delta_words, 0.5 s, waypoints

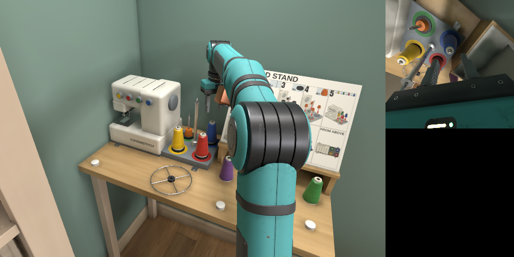R 104 433 894, 0 100 0, 93 0 36, 47. Base. Camera 632, 2 51 86, 100 -4 0

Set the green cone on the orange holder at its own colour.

R right 40 up 74 near 64 tipaway 1 open 2 B500500500
